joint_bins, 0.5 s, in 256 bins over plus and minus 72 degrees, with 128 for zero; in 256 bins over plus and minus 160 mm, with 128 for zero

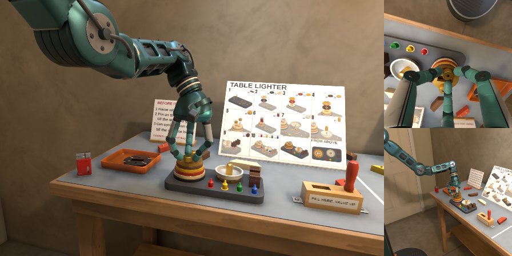R joints 3 34 60 -36 -96 -89, 554 -79 92, 1 7 -100, 12 99 7, 28, tips 0 -22 152, 20 11 152, -20 11 152. Torso joints 833. Base. Camera 26 -308 300, 90 38 -24, 39 -92 4

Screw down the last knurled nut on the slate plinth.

134 112 154 164 172 24 48 128 128 128 128 128 128 128 128 128 128 128 128 128
